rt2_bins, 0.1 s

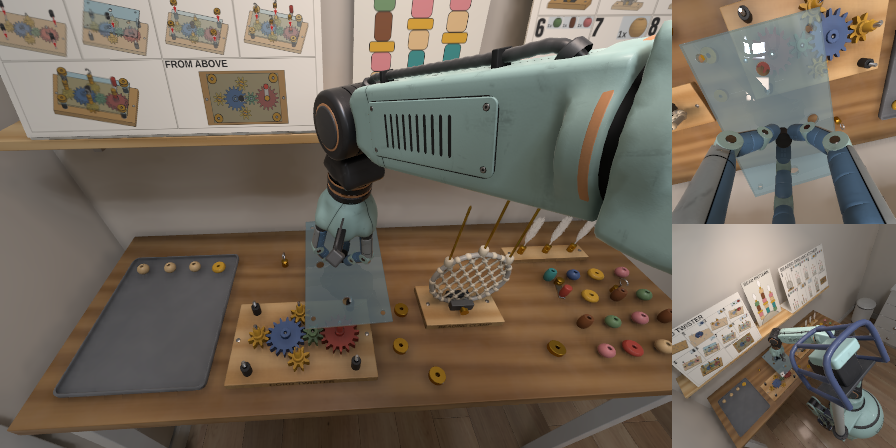R 443 177 142, 12 4 -99, 69 72 11, 11, tips 0 -13 146, 11 6 145, -12 6 146. Base. Head -3 42. Camera 105 206 518, 74 -4 -67, -5 -100 0

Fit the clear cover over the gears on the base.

0 121 134 127 123 133 156 255 128 128 128 128 128 128 128 128 128 128 128 128 128 128
